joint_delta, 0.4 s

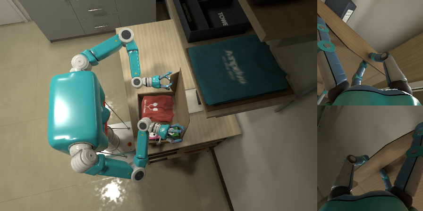R joints 42 23 -37 120 -44 -101 -36, 542 -244 229, 86 -52 0, 52 86 -1, 43, tips 0 -13 123, 98 0 106, 0 43 121, -98 0 106. L joints 91 48 -94 122 -6 -85 20, 568 111 228, 99 -12 -1, 12 99 -1, 0, tips 0 4 120, 98 0 106, 0 -7 120, -98 0 106. Torso joints 370. Base. Camera 376 -457 1226, 7 39 -92, 98 -19 0

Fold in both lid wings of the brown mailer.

R495471505491480512485486t500505500i500500500m500495502r500500499 L505444513474531429488500t500480484i500500500m500515491r500500500 B500500500
